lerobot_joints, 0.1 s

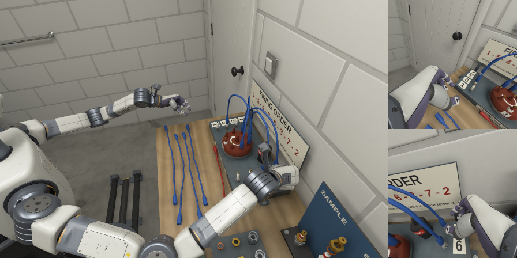R joints 63 56 -38 57 70 -48 51, 741 -545 953, 54 50 -68, 68 -73 0, 15, tips 15 26 124, 16 68 125, 6 44 74, -10 40 66, -22 39 60. L joints 67 12 -53 83 29 -66 98, 718 -56 981, 31 -70 -65, -91 -40 0, 14, tips 15 -26 124, 15 -67 126, 7 -43 74, -10 -40 66, -21 -39 60. Torso joints 583. Base. Camera 254 -715 1580, 45 60 -67, 74 -67 -10
{"right_j1.pos": 62.6, "right_j2.pos": 56.3, "right_j3.pos": -38.1, "right_j4.pos": 56.7, "right_j5.pos": 69.5, "right_j6.pos": -47.8, "right_j7.pos": 51.5, "right_grip.pos": 15, "right_thumb_x.pos": 15.3, "right_thumb_y.pos": 26.2, "right_thumb_z.pos": 124.0, "right_index_x.pos": 15.5, "right_index_y.pos": 67.9, "right_index_z.pos": 125.3, "right_middle_x.pos": 6.2, "right_middle_y.pos": 43.9, "right_middle_z.pos": 74.2, "right_ring_x.pos": -9.7, "right_ring_y.pos": 39.9, "right_ring_z.pos": 65.9, "right_little_x.pos": -21.6, "right_little_y.pos": 39.2, "right_little_z.pos": 59.6, "left_j1.pos": 67.2, "left_j2.pos": 12.1, "left_j3.pos": -53.2, "left_j4.pos": 83.1, "left_j5.pos": 28.5, "left_j6.pos": -66.2, "left_j7.pos": 97.6, "left_grip.pos": 15, "left_thumb_x.pos": 15.0, "left_thumb_y.pos": -26.0, "left_thumb_z.pos": 124.0, "left_index_x.pos": 14.9, "left_index_y.pos": -67.3, "left_index_z.pos": 125.6, "left_middle_x.pos": 6.5, "left_middle_y.pos": -43.5, "left_middle_z.pos": 73.9, "left_ring_x.pos": -10.0, "left_ring_y.pos": -40.0, "left_ring_z.pos": 66.1, "left_little_x.pos": -21.4, "left_little_y.pos": -38.6, "left_little_z.pos": 59.8, "t1.pos": 583.1, "forward.pos": 0.0, "left.pos": 0.0, "turn_left.pos": 0.0}

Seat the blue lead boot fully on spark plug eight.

{"right_j1.pos": 62.3, "right_j2.pos": 56.4, "right_j3.pos": -38.0, "right_j4.pos": 56.9, "right_j5.pos": 69.4, "right_j6.pos": -47.4, "right_j7.pos": 51.6, "right_grip.pos": 15, "right_thumb_x.pos": 15.9, "right_thumb_y.pos": 25.6, "right_thumb_z.pos": 124.0, "right_index_x.pos": 15.4, "right_index_y.pos": 67.9, "right_index_z.pos": 125.2, "right_middle_x.pos": 6.1, "right_middle_y.pos": 43.9, "right_middle_z.pos": 74.3, "right_ring_x.pos": -9.8, "right_ring_y.pos": 39.9, "right_ring_z.pos": 65.8, "right_little_x.pos": -21.4, "right_little_y.pos": 39.2, "right_little_z.pos": 59.6, "left_j1.pos": 67.2, "left_j2.pos": 12.2, "left_j3.pos": -53.2, "left_j4.pos": 83.1, "left_j5.pos": 28.6, "left_j6.pos": -66.2, "left_j7.pos": 97.6, "left_grip.pos": 14, "left_thumb_x.pos": 14.8, "left_thumb_y.pos": -26.1, "left_thumb_z.pos": 124.0, "left_index_x.pos": 15.2, "left_index_y.pos": -67.3, "left_index_z.pos": 125.5, "left_middle_x.pos": 6.4, "left_middle_y.pos": -43.6, "left_middle_z.pos": 73.8, "left_ring_x.pos": -10.1, "left_ring_y.pos": -40.2, "left_ring_z.pos": 65.7, "left_little_x.pos": -20.7, "left_little_y.pos": -38.7, "left_little_z.pos": 59.0, "t1.pos": 583.1, "forward.pos": 0.0, "left.pos": -0.1, "turn_left.pos": 0.0}
